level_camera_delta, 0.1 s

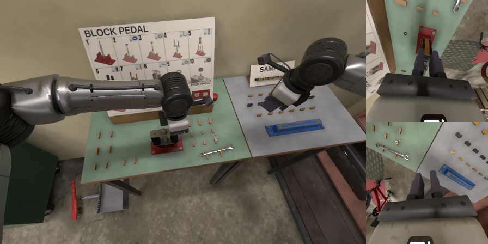R 267 401 296, -13 98 11, 64 0 77, 17. L -20 465 244, 0 100 0, 22 0 -98, 15. Base. Head -8 60. Camera 604, 0 87 50, 100 0 0

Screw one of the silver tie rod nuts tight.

R500500500 L497502506500446500485 B500500500
